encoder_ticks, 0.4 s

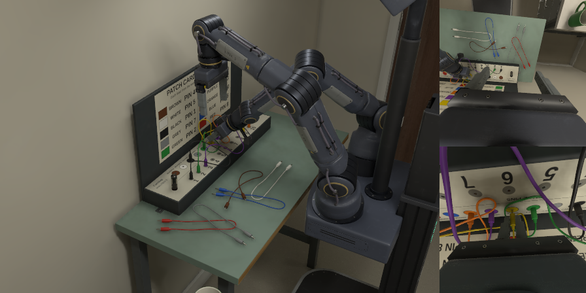R joints -50 67 -45 93 -13 -3 46, 636 -34 91, 72 0 -70, 0 100 0, 11. L joints 15 17 34 63 -29 111 10, 434 282 433, -7 -1 -100, 1 100 -1, 100. Torso joints 517. Base. Camera -248 1397 1110, 43 -73 -53, -86 -51 0
1479,2811,1531,3108,1895,2011,2567,11,2220,2237,2436,2765,1722,3312,2164,100,517,0,0,2048

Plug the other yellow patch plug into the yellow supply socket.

1486,2844,1531,3104,1907,1988,2573,0,2218,2240,2436,2762,1721,3313,2164,100,517,0,0,2048
